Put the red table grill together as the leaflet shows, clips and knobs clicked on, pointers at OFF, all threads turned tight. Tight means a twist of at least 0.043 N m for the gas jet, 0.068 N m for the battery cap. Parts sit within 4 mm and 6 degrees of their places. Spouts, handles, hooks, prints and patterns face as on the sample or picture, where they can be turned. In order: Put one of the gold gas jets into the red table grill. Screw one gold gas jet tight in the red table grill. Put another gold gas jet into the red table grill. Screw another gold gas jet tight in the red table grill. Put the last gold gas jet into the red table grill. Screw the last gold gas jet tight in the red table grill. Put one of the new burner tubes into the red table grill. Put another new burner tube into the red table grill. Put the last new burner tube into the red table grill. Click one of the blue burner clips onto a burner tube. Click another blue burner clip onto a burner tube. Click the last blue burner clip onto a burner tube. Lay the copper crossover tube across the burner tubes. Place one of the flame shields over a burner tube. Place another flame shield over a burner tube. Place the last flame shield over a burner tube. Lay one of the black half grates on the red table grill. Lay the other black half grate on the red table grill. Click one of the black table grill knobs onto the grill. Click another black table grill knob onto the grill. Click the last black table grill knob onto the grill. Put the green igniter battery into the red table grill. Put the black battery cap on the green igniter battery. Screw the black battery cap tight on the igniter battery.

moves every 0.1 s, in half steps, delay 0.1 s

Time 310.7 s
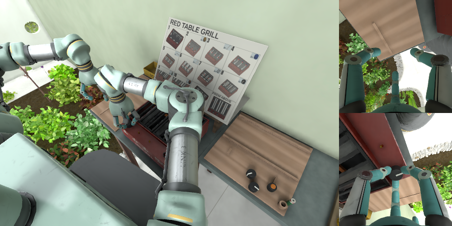C550 R446643361500600500401500515025t500481646i518511646m481511646e505583323 L409633397500600500578500437074t500545647i539478646m461477646e347566364

R501512496i469481477
R501516496t500527484i467480475m532481477
R501520497t500528483i465479473m534480474
R501524497t501529482i464478472m535479473
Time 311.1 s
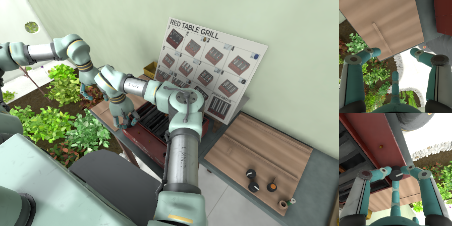C550 R446644361500600500401500515024t500482646i518511646m482511645e505584323 L409633397500600500578500437074t500545647i539478646m461477646e347566364

R501526497i464479471
R501532497
R501536497
R501540497
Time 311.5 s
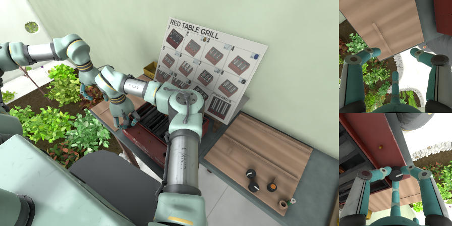C550 R446644361500600501401500515024t500482645i517510645m482511645e505584323 L409633397500600500578500437074t500545647i539478646m461477646e347566364

R501542497
R502498499
hold
hold
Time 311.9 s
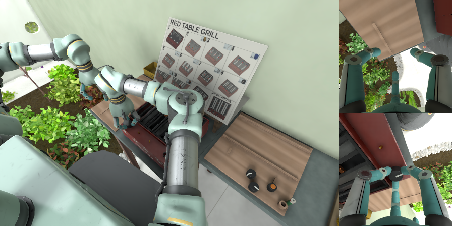C550 R446644361500600500401500515024t500481645i518510645m482511645e504584323 L409633397500600500578500437074t500545647i539478646m461477646e347566364

R501502497
R501502497503500501500
hold
R501500497500500500500
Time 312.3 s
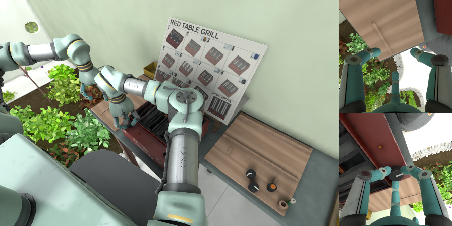C550 R446644361500600500401500515024t500481645i517510645m482511645e505584323 L409633397500600500578500437074t500545647i539478646m461477646e347566364

R501498497
R501494497
R501492497
R501490497
